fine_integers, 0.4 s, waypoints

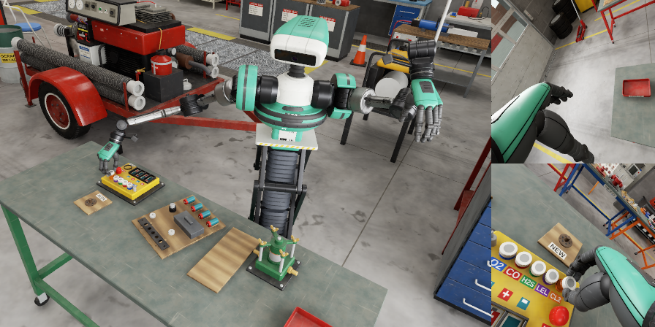R 126 -802 86, 0 0 -100, 86 -50 0, 19, tips 16 30 124, 23 64 125, 6 64 125, -10 43 56, -22 42 51. L 537 288 643, 0 0 -100, -99 -12 0, 96, tips 15 12 123, 21 -106 124, 4 -106 125, -13 -107 122, -28 -104 102. Base. Camera 1498 -176 1103, -83 0 -55, -5 100 7
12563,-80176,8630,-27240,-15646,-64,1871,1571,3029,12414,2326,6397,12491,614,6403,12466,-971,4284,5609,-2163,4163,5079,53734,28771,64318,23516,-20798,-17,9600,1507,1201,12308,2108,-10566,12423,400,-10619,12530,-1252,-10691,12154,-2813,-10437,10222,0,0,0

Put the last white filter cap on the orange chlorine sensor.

12743,-80090,7795,-27247,-15636,-44,363,1697,4230,12101,2229,5762,12298,604,5933,12368,-982,4308,5604,-2093,4085,5143,53723,28762,64326,23515,-20799,-12,9600,1507,1201,12308,2108,-10566,12423,400,-10619,12530,-1252,-10691,12154,-2813,-10437,10222,2,4,2
